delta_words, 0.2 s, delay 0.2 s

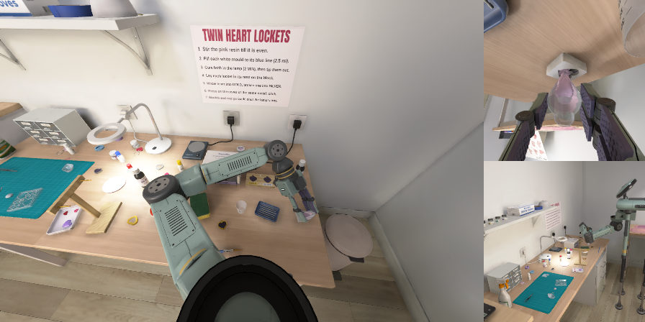R 226 526 271, 48 68 -55, 76 -1 65, 41. Base. Head 4 45. Camera 577, 0 71 71, 100 0 0

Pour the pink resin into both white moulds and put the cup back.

R left 1 up 1 away 2 tipnear 3 tipright 2 close 1 B500500500
